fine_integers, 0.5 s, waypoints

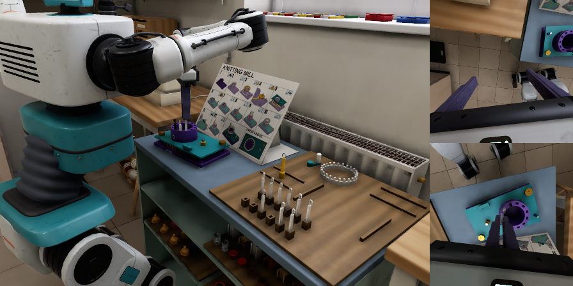R 425 -26 862, 0 0 -100, 58 81 0, 7. L 399 324 1007, 0 0 -100, 0 -100 0, 128. Base. Camera -358 -750 1236, 73 55 -41, 61 -79 1
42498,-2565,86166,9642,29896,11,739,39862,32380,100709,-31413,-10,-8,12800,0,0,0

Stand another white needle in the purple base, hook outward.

42440,-2612,83266,9645,29896,7,39,39855,32380,100711,-31413,-10,-8,12800,0,-10,-1
